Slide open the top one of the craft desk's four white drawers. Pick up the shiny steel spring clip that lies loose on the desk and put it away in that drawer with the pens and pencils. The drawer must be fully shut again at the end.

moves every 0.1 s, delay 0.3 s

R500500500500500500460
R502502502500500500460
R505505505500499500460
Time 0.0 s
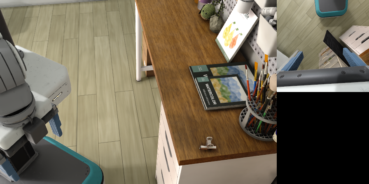C546 R447627327500600499552500585110e399525394

R510511511499498499500
R516518518499497499460
R522525524499496499460
R527530529498495498460
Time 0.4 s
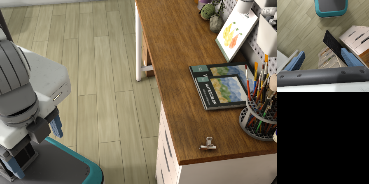C546 R450631330501600499551501586087e399525394

R529533532498494497460
R530534533498494497460
R530534533498494496460
R530534533498493495467
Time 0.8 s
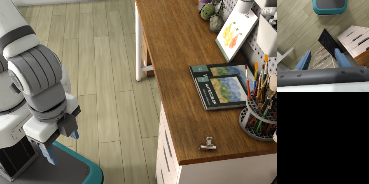C546 R460642341503600496545502589056e404526392

R530534533498493494500
R531535533498493494500
R531535533498493493500
R531534534498493491500
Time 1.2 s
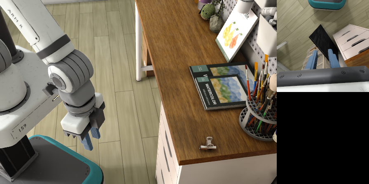C546 R475658356511599493536502593015e415528390

R530534534498493489500
R531534533497492488500
R531534533497492487500
R531534534497492485500
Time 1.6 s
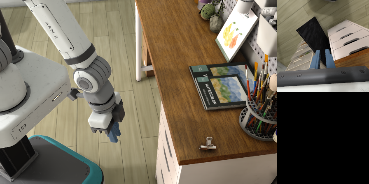C546 R486671369522597492527502596014e430533390

R530532533497492483500
R527529530497492481500
R523526525498492481500
R520522522499492481500
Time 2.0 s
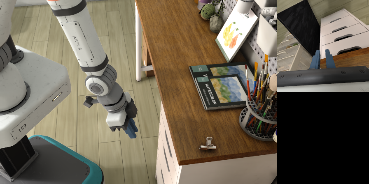C546 R499686382542590491516503599014e449543393

R518519518500493481500
R516517516500493481500
R514515514501492481500
R511513512503492482500
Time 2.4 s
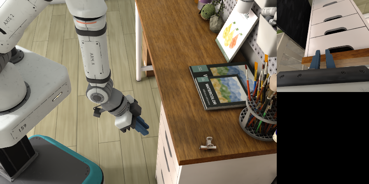C546 R508695392565575495506502600014e466558396

R509510509503492482500
R508509508503492481500
R507508507502494481500
R506506505502495481500
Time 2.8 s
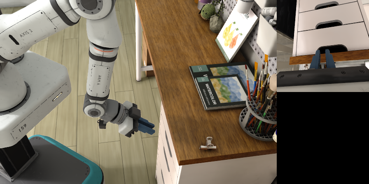C546 R513702398585553506493499600014e478576393

R505504504502496482500
R504503502502498484500
R502502502501499488500
R501502502500499493500
